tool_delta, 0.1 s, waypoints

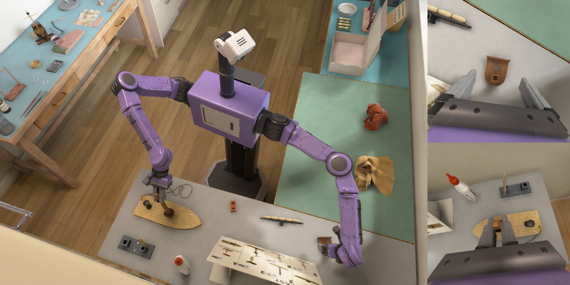R -322 1136 432, -18 82 -55, -95 0 31, 16. L 426 1312 254, 0 94 34, 100 0 -1, 94. Base. Camera 1380, -6 85 53, 100 7 0

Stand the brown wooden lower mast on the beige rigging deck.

R500500500500500500516 L501499505499499500500 B500500500
